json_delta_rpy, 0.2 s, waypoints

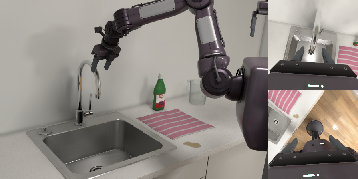R 306 28 1457, 0 0 -100, 0 -100 0, 110. L 339 695 1258, 34 36 -87, 76 -65 2, 60. Camera -983 362 1607, 94 13 -31, 15 -99 5

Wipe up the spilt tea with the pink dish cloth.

{"right": {"position": {"x": -0.2, "y": -0.7, "z": 0.0}, "rotation": {"roll": 0.1, "pitch": -0.1, "yaw": 0.0}}, "left": {"position": {"x": -10.2, "y": -40.6, "z": 10.6}, "rotation": {"roll": -3.3, "pitch": 1.6, "yaw": 3.4}}}
